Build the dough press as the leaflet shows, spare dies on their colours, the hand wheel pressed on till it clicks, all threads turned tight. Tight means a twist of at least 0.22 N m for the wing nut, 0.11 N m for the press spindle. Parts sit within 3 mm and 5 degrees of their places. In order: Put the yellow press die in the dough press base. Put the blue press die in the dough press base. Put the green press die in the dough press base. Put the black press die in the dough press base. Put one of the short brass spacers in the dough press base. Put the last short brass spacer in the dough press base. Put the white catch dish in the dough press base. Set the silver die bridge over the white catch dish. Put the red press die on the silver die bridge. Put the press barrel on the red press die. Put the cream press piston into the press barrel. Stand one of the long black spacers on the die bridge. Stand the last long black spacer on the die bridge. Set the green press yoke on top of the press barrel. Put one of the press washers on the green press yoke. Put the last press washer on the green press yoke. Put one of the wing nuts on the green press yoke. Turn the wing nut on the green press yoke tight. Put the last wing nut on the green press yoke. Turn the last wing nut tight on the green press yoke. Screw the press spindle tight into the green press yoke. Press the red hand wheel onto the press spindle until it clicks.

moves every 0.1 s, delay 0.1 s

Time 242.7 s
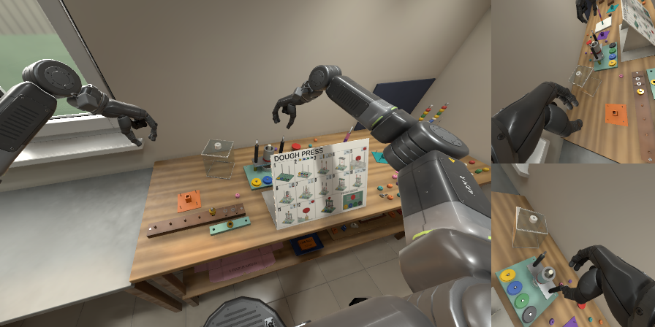C543 R539582399498600505434495575042t514519625i523576625m507575625r490540566l479539559e596554316 L421575358500600500436500423027t515474625i524432625m506432625r490460566l479461559e387556271 E485542

R467495451500507501500
R467498451500508501500
R467499452501508501500
R467499451501508501500
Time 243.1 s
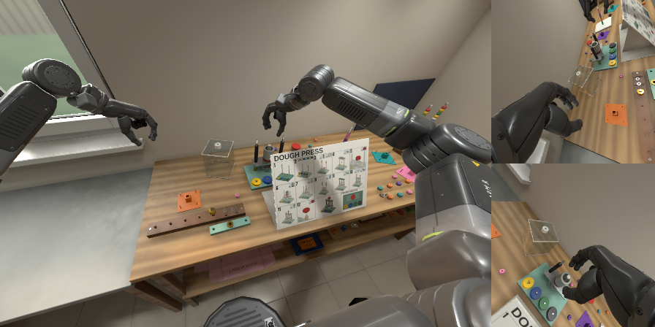C543 R527581380498600506443494582042t514519625i523576625m507575625r490540566l479539559e603552312 L421575358500600500436500423027t515474625i524432625m506432625r490460566l479461559e387556272 E485542

R466499451500507502500
R466499450500507502500e491494506
R466499450501508501500
R467499450501508501500
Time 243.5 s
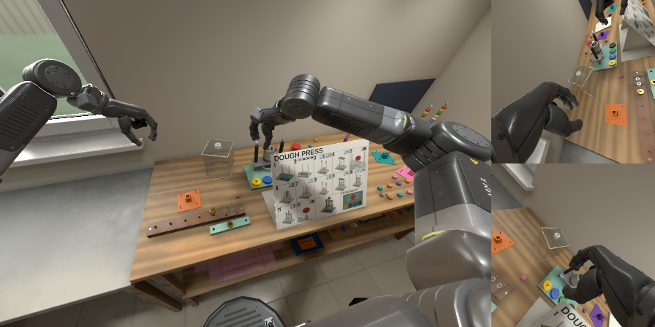C543 R513581361497600508452491587042t514519625i523576625m507575625r490540566l479539559e602552313 L421575358500600500436500423027t515474625i524432625m506432625r490460566l479461559e387556272 E485542

R467499451500508501500
R467499452500508501500
R467504452501508501500
R469511454501507501500e455495517
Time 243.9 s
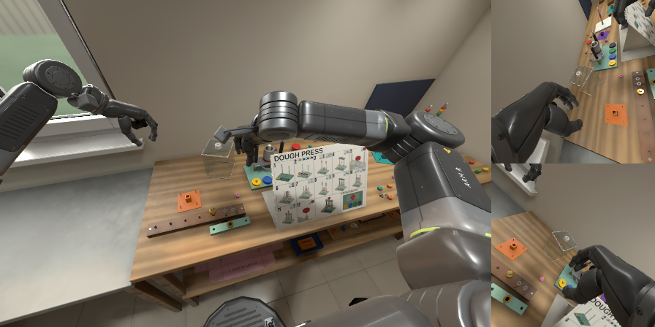C543 R500581342497599510462489592042t514519625i523576625m507575625r490540566l479539559e592549319 L421575358500600500436500423027t515474625i524432625m506432625r490460566l479461559e387556272 E485542

R472523458501506501500
R478535465500505500500
R485547476500504500500
R492553487e484528504
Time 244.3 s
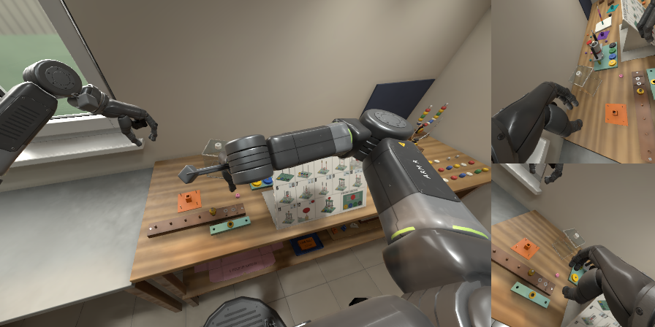C543 R490592327497599512470488595042t514519625i523576625m507575625r490540566l479539559e575551325 L422575358500600500436500423027t515474625i524432625m506432625r490460566l479461559e388556272 E485542

R498557494
R501556497
R501557498
R501556499e501531495
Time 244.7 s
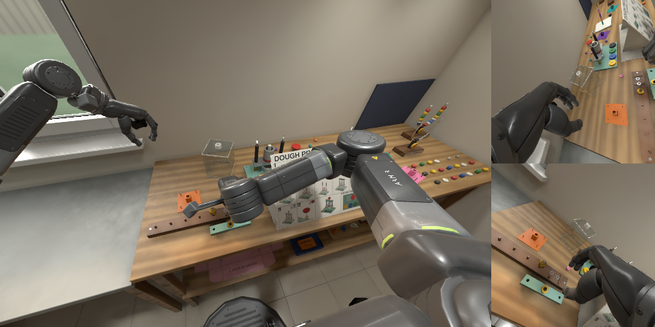C543 R488615324497599512471488595042t514519625i523576625m507575625r490540566l479539559e570563325 L422575358500600500436500423027t515474625i524432625m506432625r490460566l479461559e388556272 E485542

R501555499e499528494
R501552499e499528493
R501542499e499523494
R501529500e499515496
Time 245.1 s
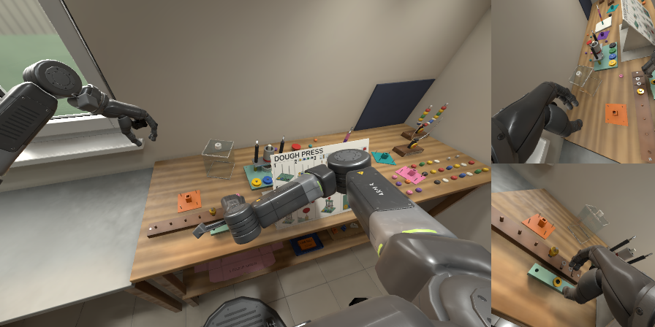C543 R488637324497599512471488595042t514519625i523576625m507575625r490540566l479539559e570576323 L422575358500600500436500423027t515474625i524432625m506432625r490460566l479461559e388556272 E485542

R501514500
R501505499
hold
R501499499500501500500
hold
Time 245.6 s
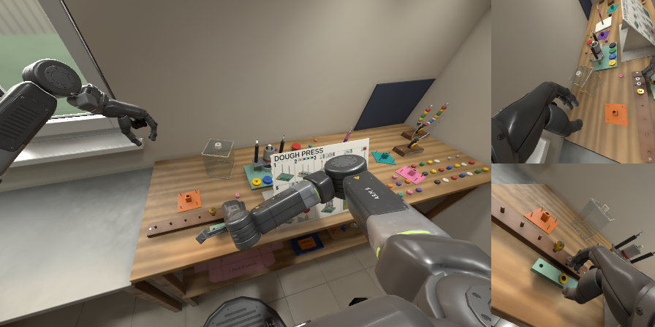C543 R488643324497599512471488595042t514519625i523576625m507575625r490540566l479539559e570580322 L421575358500600500436500423027t515474625i524432625m506432625r490460566l479461559e388556272 E485542

hold
R500504499
R501510499
R501514499
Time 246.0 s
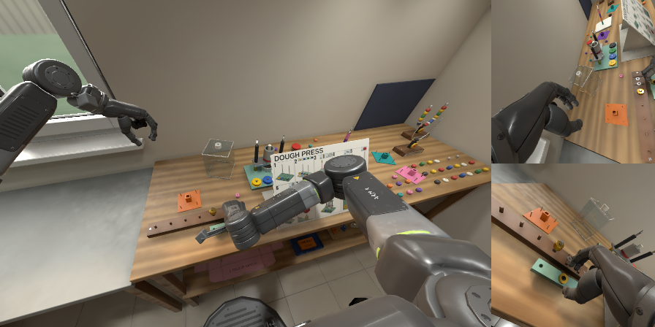C543 R488643324497599512472488595042t514519625i523576625m507575625r490540566l479539559e569580322 L422575358500600500436500423027t515474625i524432625m506432625r490460566l479461559e388556272 E485542

R501514500
R501513499
R501512499500500501500
R502507495
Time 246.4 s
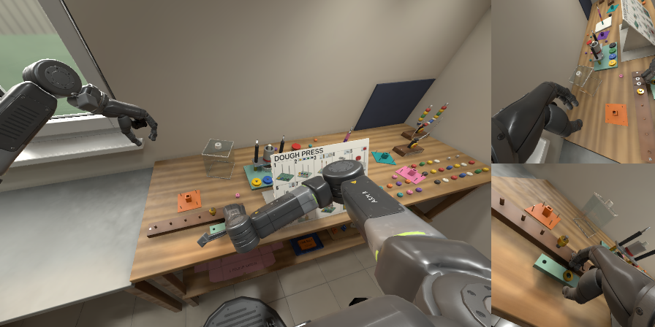C543 R488649325497599512472488595042t514519625i523576625m507575625r490540566l479539559e569584321 L422575358500600500436500423027t515474625i524432625m506432625r490460566l479461559e388556272 E485542

R503502492
R503499490e499499500
R503499490
R503499490i500499500
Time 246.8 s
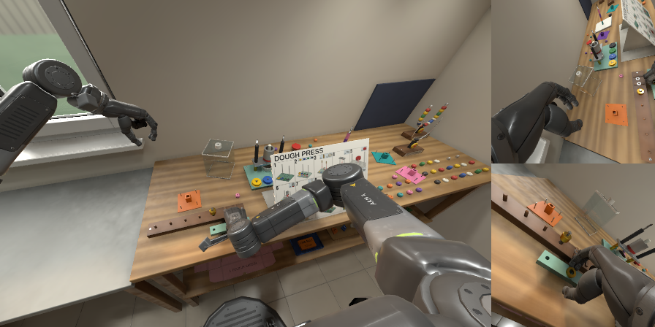C543 R489651322496599512472488595043t514519625i523576625m507576625r490540566l479539559e569585320 L422575358500600500436500423027t515474625i524432625m506432625r490460566l479461559e388556272 E485542

R503500490m499499500
hold
R502499497i501498500
R501499501498500499500
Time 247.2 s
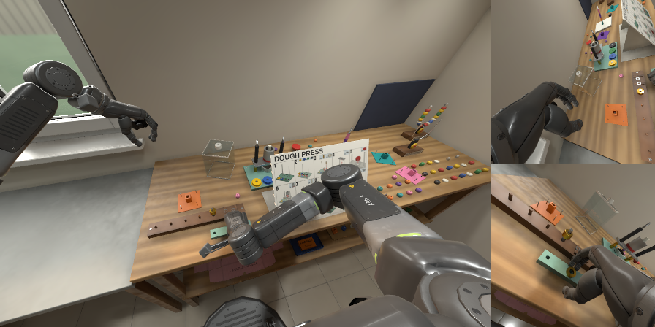C543 R490652319496599512472488595043t514519625i523576625m506576625r490540566l479539559e569586320 L422576358500600500436500423027t515474625i524432625m506432625r490460566l479461559e388557272 E485542

R500498503495500498500
R499497505494500498500i500499500
R499497505494500499500i499500500
R499497505495500499500i499501500m501500500
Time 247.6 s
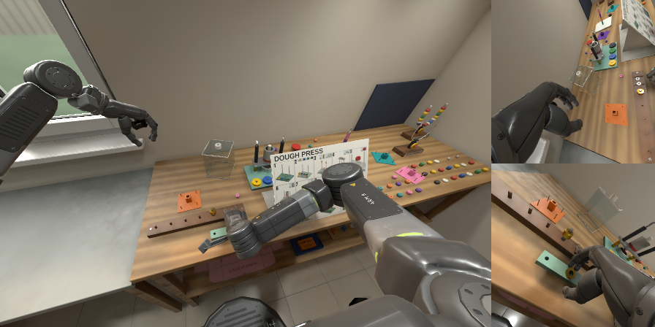C543 R490651320498600506472493596041t514519625i524575625m506575625r490540566l479539559e570585320 L421575358500600500436500423027t515474625i524432625m506432625r490460566l479461559e387557272 E485542

R499497505495500499500
R500497503497500499500
hold
hold
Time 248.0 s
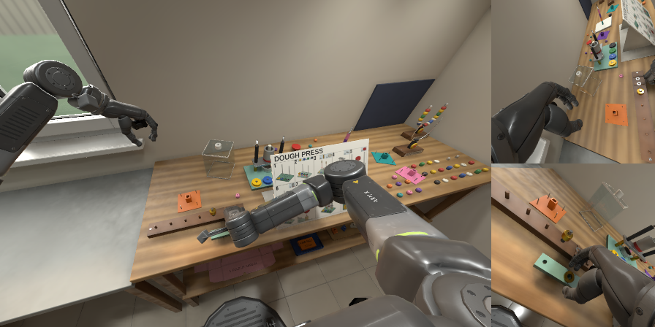C543 R489651322500600500472500596042t514519625i523575625m507575625r490540566l479539559e570583321 L422575358500600500436500423027t515474625i524432625m506432625r490460566l479461559e388557272 E485542

hold
hold
hold
R501500500
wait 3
R500503500
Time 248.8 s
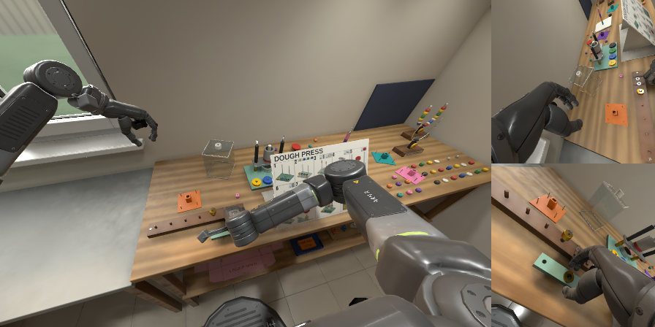C543 R489651322500600500472500596042t514518625i523575625m507575625r490540566l479539559e570583321 L421575358500600500436500423027t515474625i524432625m506432625r490460566l479461559e388557272 E485542

R500507500500501500500
R500509500
R500508499
hold
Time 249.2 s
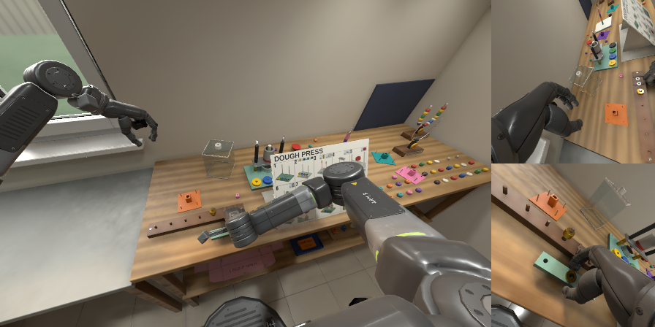C543 R489654322500600500472500596042t514518625i523575625m507575625r490540566l479539559e570584320 L421575358500600500436500423027t515474625i524432625m506432625r490460566l479461559e388557272 E485542

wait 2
Rt501503500i500497500m500497500
R500499500500501500500t501505500i500495500m500495500e498498502
Rt500505500m500495500e498498502
Rt500505500i500495500m500495500
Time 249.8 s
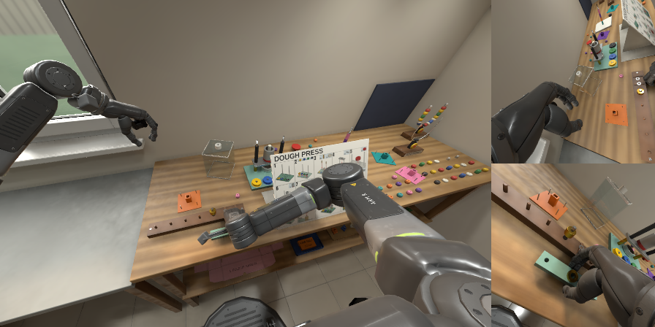C543 R489655322500600500473500596037t515521625i523573625m507572625r490540566l479539559e569585320 L421575358500600500436500423027t515474625i524432625m506432625r490460566l479461559e387557272 E485542

R501499499t500505500i500495500m500495500
Rt500500499i500495500m500495500
Rt500502500i500499500m500499500
Rt501513497i499496499m499495498r500500499l500500499
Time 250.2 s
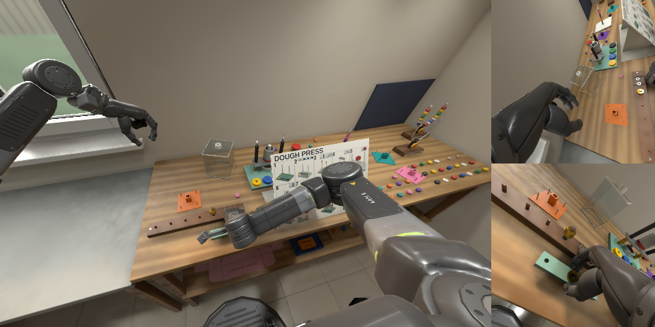C543 R489654322500600500473500596029t515523625i524568626m507568626r490540566l479539559e569585320 L422575358500600500436500423027t515474625i524432625m506432625r490460566l479461559e388556272 E485542

Rt502525493i499491497m499491496r500500497l500500498
Rt503530489i499487496m499487494l501500497
Rt503529490r500500497
Ri498486496m499486494r500500497l501501497
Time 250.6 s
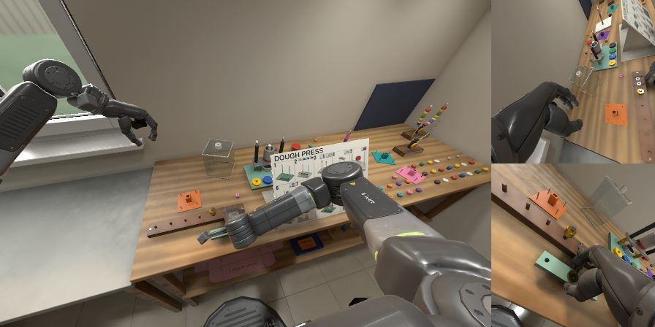C543 R489654322500600500473500596026t515526624i524567625m506567625r490540563l479539557e569585320 L422575358500600500436500423027t515474625i524432625m506432625r490460566l479461559e388556272 E485542

hold
Rr500500497l500500498
Rm500486495l500500498
R501493499t502528490r500501497l500500498
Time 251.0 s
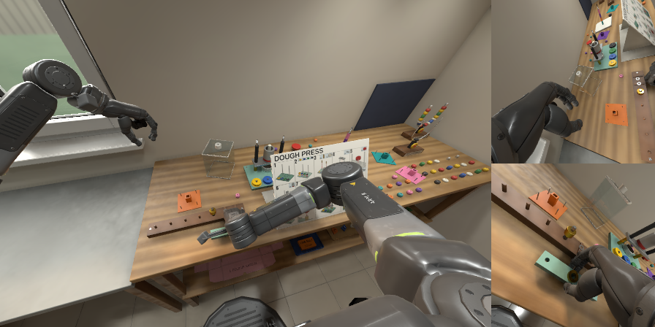C543 R489655322500600500473500596026t515526624i523567625m505567625r490540560l479540554e569585320 L422575358500600500436500423027t515474625i524432625m506432625r490460566l479461559e388556272 E485542

R501483499
R500468500
R500454499r499501499l500501499e502476508
R500445500e502470509
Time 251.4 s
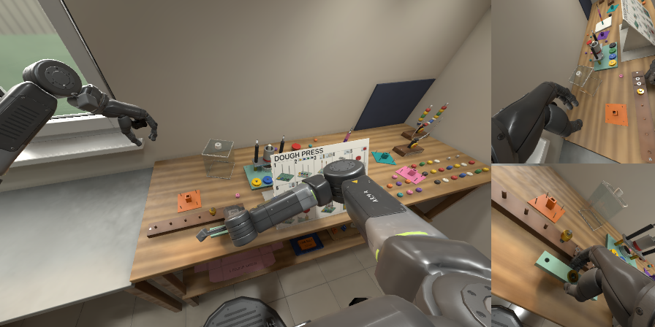C543 R489649322500600500473500596026t515526624i523567625m506567625r490541557l479540552e570582321 L422575358500600500436500423027t515474625i524432625m506432625r490460566l479461559e388556272 E485542

R501442499e502468508
R501441499r500501499l500501499e501468507
R501442499e500469506
R500442499e499469505
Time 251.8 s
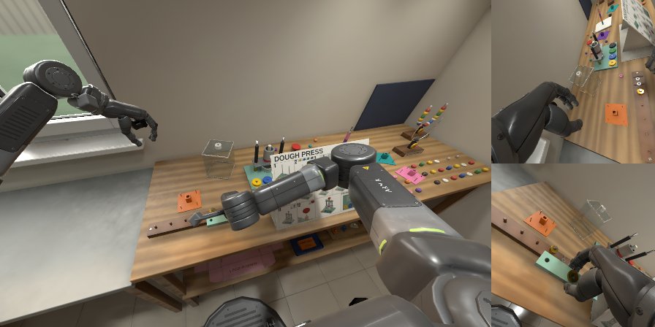C543 R489627322500600500473500596026t515526624i523567625m506567625r490542557l478541551e570570324 L422575358500600500436500423027t515474625i524432625m506432625r490460566l479461559e388557272 E485542

R500441499e499467504
R502440502500499500500e503465502
R504442506e507467500
R508447514e512470497
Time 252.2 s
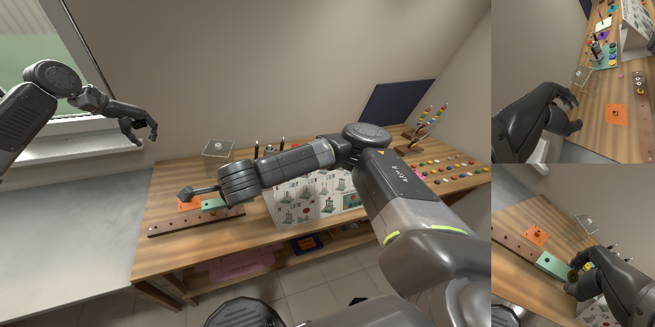C543 R489603322500600500473500596026t515526624i523567625m506567625r490542556l478541551e570557326 L422575358500600500436500423027t515474625i524432625m506432625r490460566l479461559e388557272 E485542

R513453525
R519464535
R524475544
R526487548
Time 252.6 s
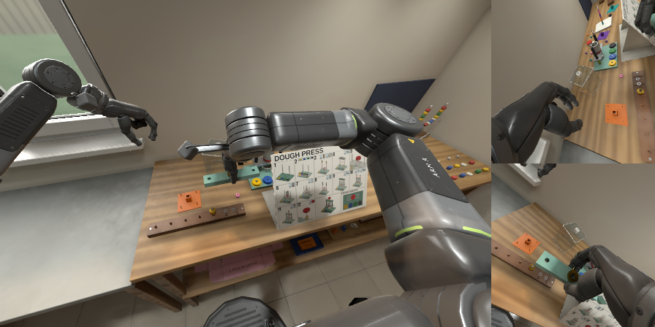C543 R494584332500600500472500596026t515526624i523567625m506567625r490542556l478541551e578547324 L422575358500600500436500423027t515474625i524432625m506432625r490460566l479461559e388556272 E485542

R526495550
R526498550501501500500
R526499551e518504493
R526498551e513501494
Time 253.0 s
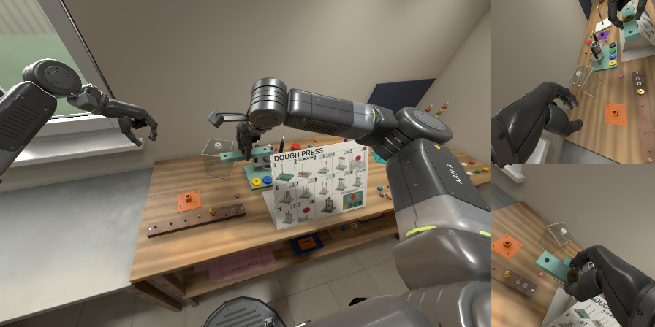C543 R504581352500600499473501596026t515526624i523567625m506567625r490542556l478541551e588548320 L421575358500600500436500423027t515474625i524432625m506432625r490460566l479461559e387556272 E485542

R526498551e509501496
R526499551
R526500550500501500500
R526498550
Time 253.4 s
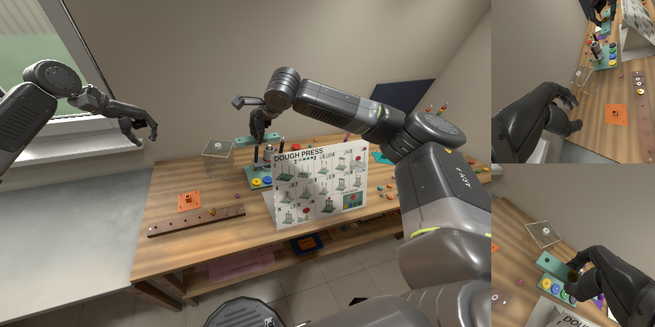C543 R514581373500600500473500596026t515526624i523567625m506567625r490542556l478541551e592549318 L421575358500600500436500423027t515474625i524432625m506432625r490460566l479461559e387557272 E485542

R525498549
R524503548
R523510547
R520522540
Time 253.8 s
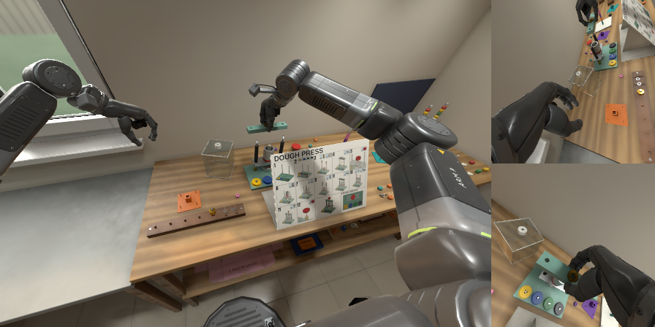C543 R525582393500600499474501597026t515526624i523567625m506567625r490542556l478541551e589551319 L422575358500600500436500423027t515474625i524432625m506432625r490460566l479461559e387556272 E485542

R514535529e490513504
R508539517e494515502
R503533506e497514501
R499520500e499511499
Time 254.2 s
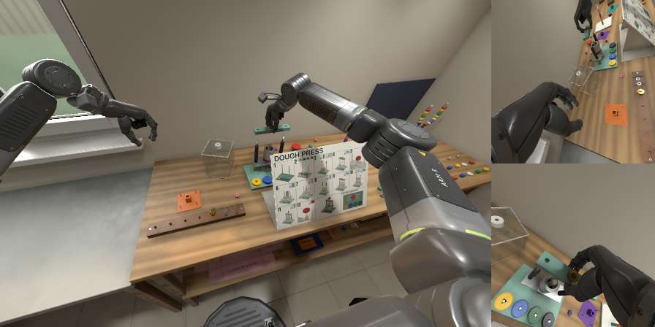C543 R531595407500600499474501597026t515526624i523567625m506567625r490542556l478541551e585555321 L422575358500600500436500423027t515474625i524432625m506432625r490460566l479461559e387556271 E485542

R499509498e499505500
Rt501527491m500485494
hold
hold
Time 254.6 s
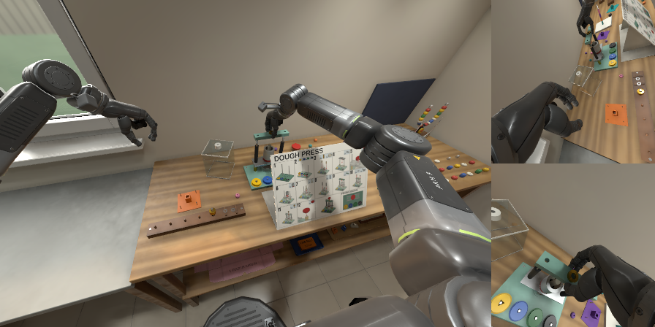C543 R531600407500600500474500597026t515526624i523567625m507567625r490542556l478541551e586558321 L421575358500600500436500423027t515474625i524432625m506432625r490460566l479461559e387556271 E485542

hold
hold
R498498498
R498497498
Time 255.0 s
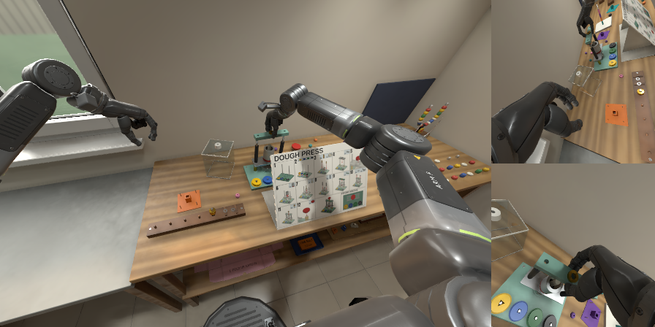C543 R531600407500600500474500597026t514526624i523567625m507567625r490542556l478541551e586558321 L422575358500600500436500423027t515474625i524432625m506432625r490460566l479461559e387556271 E485542

hold
Rt503528491
hold
hold
R500499498501502500500
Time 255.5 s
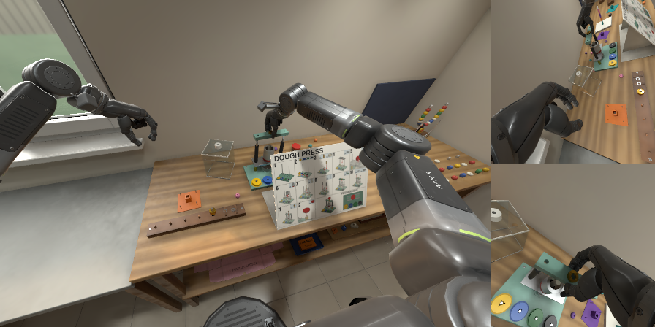C543 R531600407500600500474500597026t514526624i523567625m507567625r490542556l478541551e585558321 L422575358500600500436500423027t515474625i524432625m506432625r490460566l479461559e387556271 E485542

R499499497501504500500
R500500497501504500500
R500500498
R500501498t504528490m498485494
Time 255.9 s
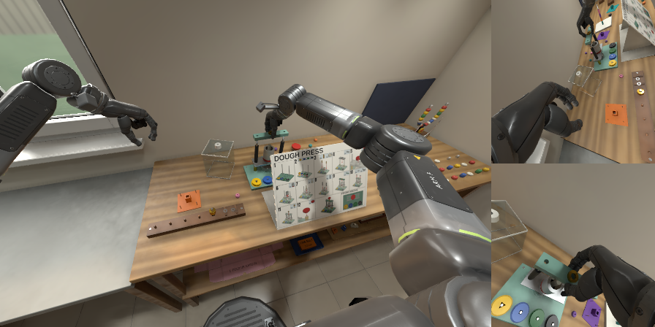C543 R531600407500600501478499597026t514526624i523567625m507567625r490542556l478541551e586558321 L422575358500600500436500423027t515474625i524432625m506432625r490460566l479461559e387556271 E485542

R500503498
R500504499
R500504499
R500498498
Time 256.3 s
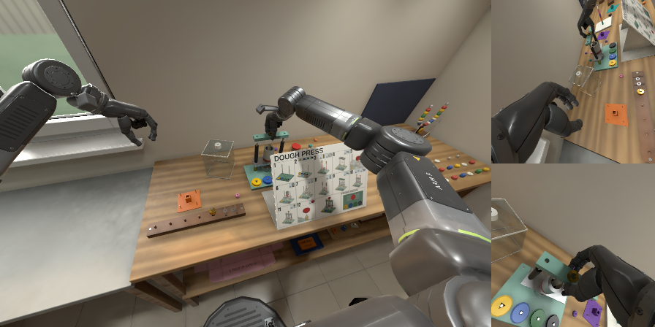C543 R531602407500600501478499598026t515526624i523567625m506567625r490542556l478541551e586559321 L422575358500600500436500423027t515474625i524432625m506432625r490460566l479461559e387556272 E485542

hold
R500498499
hold
hold
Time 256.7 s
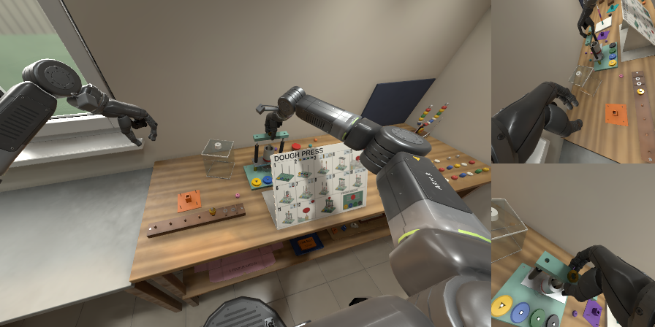C543 R531602407500600501478499598026t515526624i523567625m506567625r490542556l478541551e586559321 L421575358500600500436500423027t515474625i524432625m506432625r490460566l479461559e387556272 E485542

hold
R500496499
R500494499
R500494499
hold
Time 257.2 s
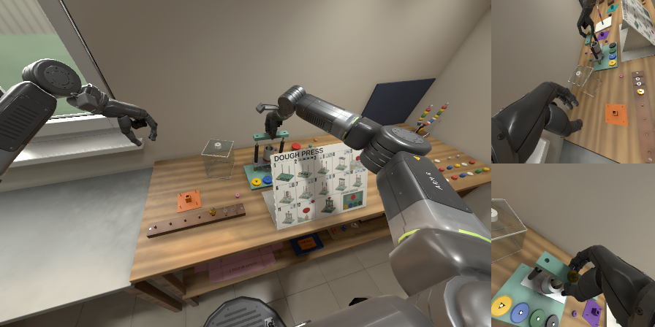C543 R531601407500600501478499598026t515526624i523567625m506567625r490542556l478541551e586558321 L422575358500600500436500423027t515474625i524432625m506432625r490460566l479461559e387556271 E485542

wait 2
R500497499500497500500
R500497499500495501500
R501499499500496501500
R501501498
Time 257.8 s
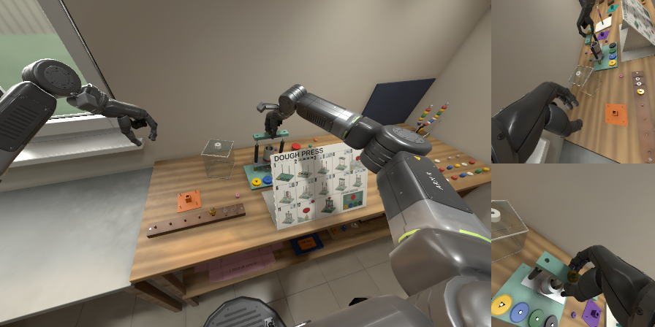C543 R531600407500600501475499597026t515526624i523567625m506567625r490542556l478541551e586558321 L422575358500600500436500423027t515474625i524432625m506432625r490460566l479461559e387556271 E485542

R500502498
R499503498
R499504499
R500504499
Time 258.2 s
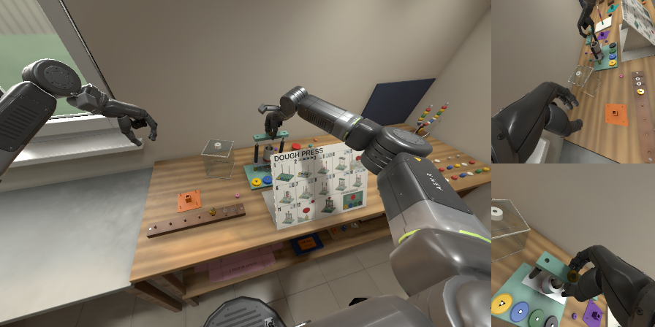C543 R531602407499600500474499596026t515526624i523567625m506567625r490542556l478541551e587559321 L421575358500600500436500423027t515474625i524432625m506432625r490460566l479461559e387556271 E485542

R500504499
R500504498
R500504498
R500504498
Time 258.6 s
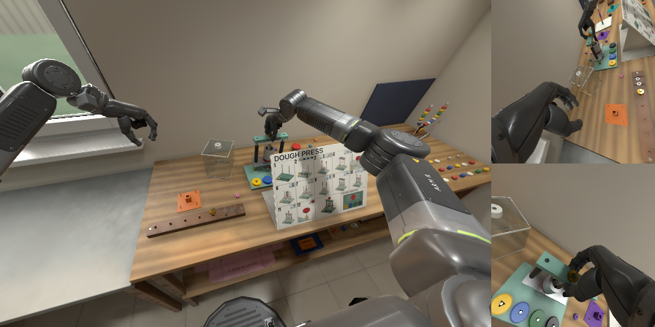C543 R531604407499600500474499596026t515526624i523567625m506567625r490542556l478541551e586560320 L422575358500600500436500423027t515474625i524432625m506432625r490460566l479461559e387556271 E485542

R500503499
R500503499
hold
Rt502528491
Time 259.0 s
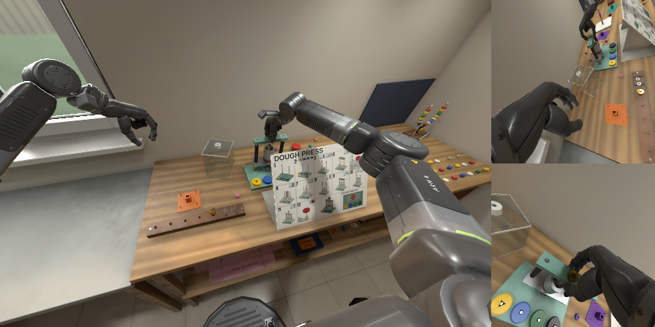C543 R531607407499600500474499596026t515526624i523567625m506567625r490542556l478541551e586561320 L422575358500600500436500423027t515474625i524432625m506432625r490460566l479461559e387556271 E485542

hold
hold
R500503498
R500507498
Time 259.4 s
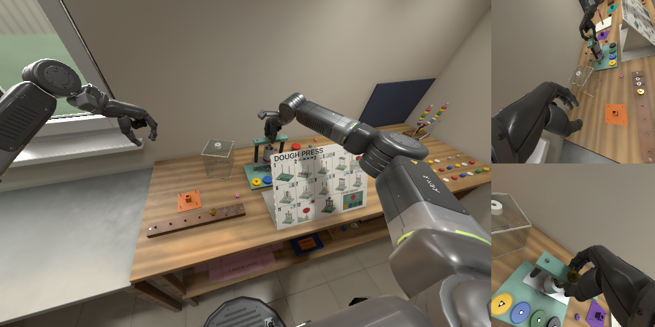C543 R531607407499600500474499596026t515526624i523567625m506567625r490542556l478541551e586562320 L422575358500600500436500423027t515474625i524432625m506432625r490460566l479461559e387556271 E485542

R500507498
R500504499
hold
hold
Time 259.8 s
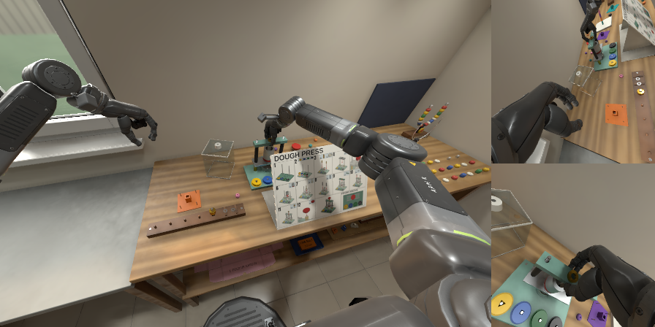C543 R531610407499600500474499596026t515526625i523567625m506567625r490542556l478541551e587563320 L422575358500600500436500423027t515474625i524432625m506432625r490460566l479461559e387556271 E485542

hold
R499499499t501522493i499488497
Rt501514497i499501501m499483488
Rt500494502i497519503m499476474r500499502l500500501
Rt500475501i494533500m500475458r500499504l501498502
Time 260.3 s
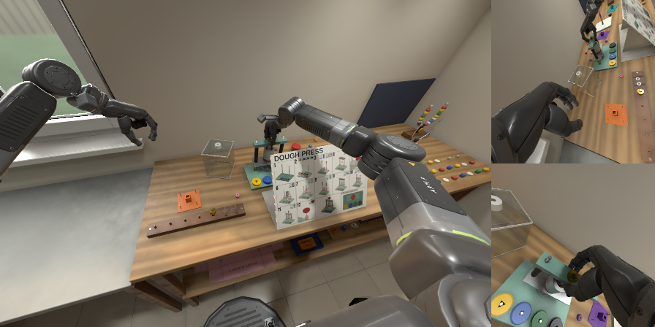C543 R531610407499600501473499596027t514525625i523567626m505566624r490542556l478541551e586563320 L422575358500600500436500423027t515474625i524432625m506432625r490460566l479461559e387556272 E485542

Rt500469499i494533497m501479456r500498507l501499504
R502498493t501475497i495519495m501482462r500499505l501498507
Rt501484497r500500502
R501498497500500500500m500500495r500500502
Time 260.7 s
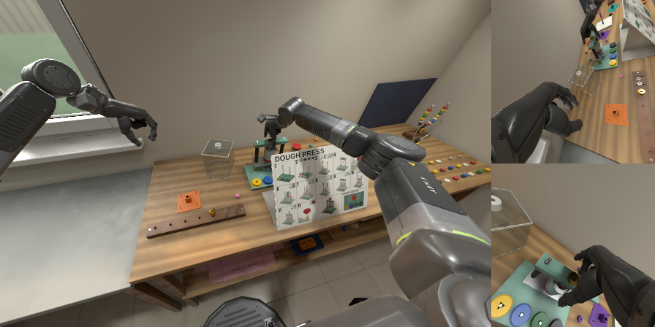C543 R531610406499600500473500596063t514495625i516602625m506544579r490540562l479540555e587563319 L422575357500600500436500423027t515474625i524432625m506432625r490460566l479461559e387556270 E485542

Rr500500502l500500502
Rm500500499r500500502
Rt500505501i500496500r500500502
Rt500511501i500490500
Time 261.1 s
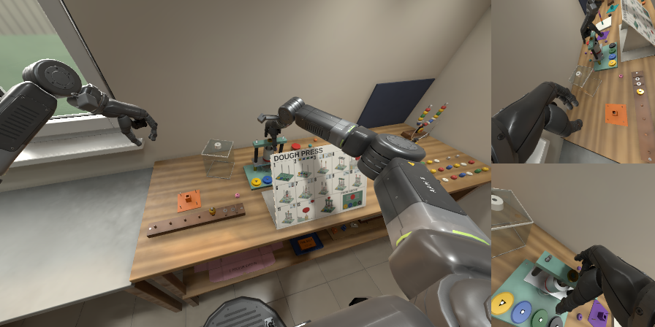C543 R531610407499600500473500596070t515488623i515601625m506544574r490541565l479539559e586563321 L421575358500600500436500423027t515474625i524432625m506432625r490460566l479461559e387556272 E485542

Rt500514501i500491500
Rt500512497i500495498
R500499499t500511491i500493490
Rt500513483i500489483
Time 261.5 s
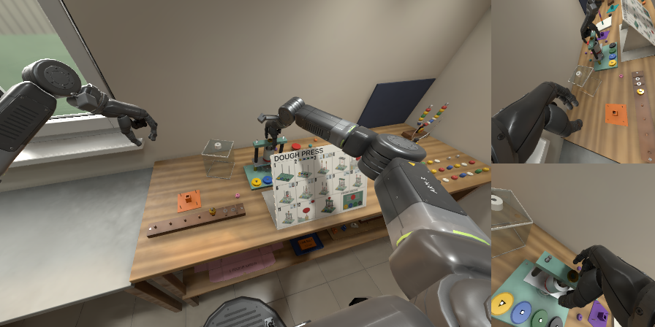C543 R531610407499600500473500596049t515503624i515590626m506543574r490540566l479539560e586563320 L422575358500600500436500423027t515474625i524432625m506432625r490460566l479461559e387556272 E485542

Ri501490484
Rt500511491i501491491
R500493498t501511497i501490498
R500482498t500504499i500499499
